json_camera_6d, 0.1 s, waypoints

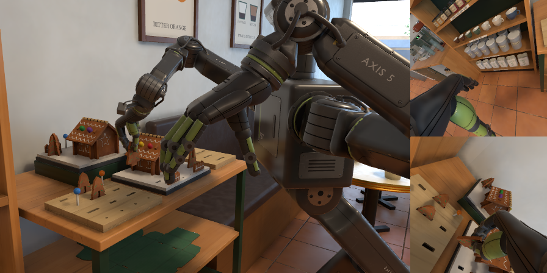R -228 33 1098, 10 90 42, -85 -14 51, 3, tips 15 36 125, 24 54 126, 6 54 125, -10 43 56, -22 42 51. L 10 45 488, -2 97 22, 99 -1 13, 96, tips 15 12 123, 21 -106 124, 4 -106 125, -13 -107 122, -28 -104 102. Base. Camera 1236, 2 -97 -22
{"right": {"position": [-0.228, 0.033, 1.098], "rotation": [-0.519, 0.409, -0.751, -0.849, -0.143, 0.509], "gripper": 0.003, "thumb": [0.015, 0.036, 0.125], "index": [0.024, 0.054, 0.126], "middle": [0.006, 0.054, 0.125], "ring": [-0.010, 0.043, 0.056], "little": [-0.022, 0.042, 0.051]}, "left": {"position": [0.010, 0.045, 0.488], "rotation": [-0.133, -0.225, 0.965, 0.991, -0.008, 0.135], "gripper": 0.096, "thumb": [0.015, 0.012, 0.123], "index": [0.021, -0.106, 0.124], "middle": [0.004, -0.106, 0.125], "ring": [-0.013, -0.107, 0.122], "little": [-0.028, -0.104, 0.102]}, "base": [0.000, 0.000, 0.000]}

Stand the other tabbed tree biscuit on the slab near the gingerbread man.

{"right": {"position": [-0.178, 0.040, 1.132], "rotation": [-0.530, 0.418, -0.738, -0.840, -0.141, 0.524], "gripper": 0.000, "thumb": [0.016, 0.044, 0.122], "index": [0.022, 0.048, 0.124], "middle": [0.006, 0.052, 0.123], "ring": [-0.010, 0.043, 0.056], "little": [-0.022, 0.042, 0.050]}, "left": {"position": [0.010, 0.045, 0.488], "rotation": [-0.133, -0.223, 0.966, 0.991, -0.007, 0.135], "gripper": 0.096, "thumb": [0.015, 0.012, 0.123], "index": [0.021, -0.106, 0.124], "middle": [0.004, -0.106, 0.125], "ring": [-0.013, -0.107, 0.122], "little": [-0.028, -0.104, 0.102]}, "base": [0.000, 0.000, 0.000]}
